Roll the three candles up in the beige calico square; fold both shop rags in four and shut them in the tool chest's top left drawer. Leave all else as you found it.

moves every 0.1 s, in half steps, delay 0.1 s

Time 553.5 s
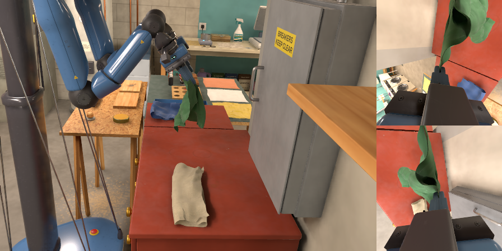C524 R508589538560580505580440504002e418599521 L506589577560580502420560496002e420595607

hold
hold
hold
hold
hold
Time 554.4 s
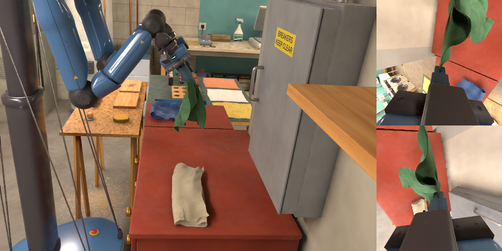C524 R508590538560580505580440504002e417599520 L506590577560580502420560495002e419596607

R480530497496502506500 L478530508502500506500
R474540500496502506500 L474540508501498508500
R470544500497502508500 L471546508501500510500
R474548502497502510500 L474548506503500510500
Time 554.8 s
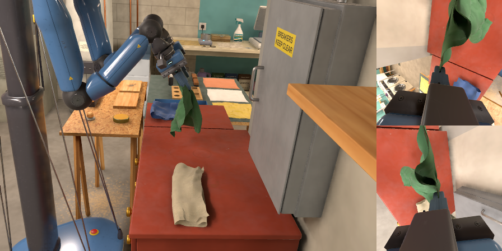C524 R504596538557582504582443504002e412600519 L502596578557582502418557495002e415597609

R482550501497500510500 L480550507503500510500
R492552501499500510500 L490554507501500512500
R500554502499500510500 L501554508501500512500
R508556501497502510500 L509556507501500512500
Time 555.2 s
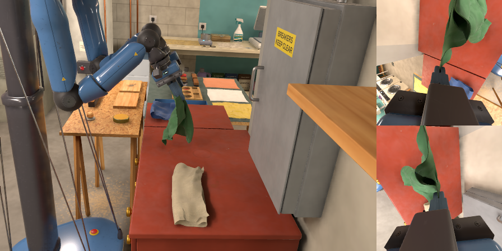C524 R499608540550586504586449505002e406601518 L497608578550586502414550495002e410599612

R514554501497502510500 L513556509501500512500
R518550503499500510500 L517552509501502510500
R522550500499500510500 L521550509501502510500
R526548500497500510500 L527548506501500510500
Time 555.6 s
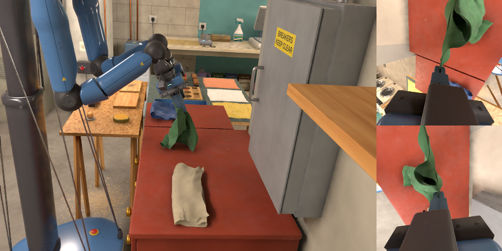C524 R503619541544590503590456505002e408600518 L501619579544590502410544495002e411598613

R530544500497500510500 L530546506501500510500
R534544500499500508500 L533544508499500510500
R534544500499500508500 L535544508499500508500
R534542500499500508500 L534542506501500508500
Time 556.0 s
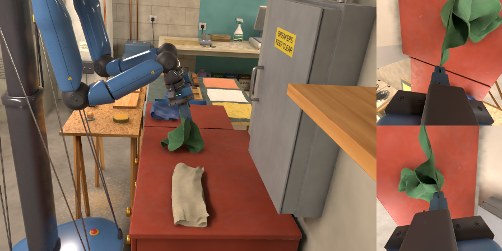C524 R508628541538592503592462505002e413600520 L506628580538593502408538494002e416597612

R536540499499500508500 L534540506501502508500
R538538499498500506500 L537538507501502508500
R538536499498500506500 L539538507500500506500
R540536497496500506500 L538538505500500506500
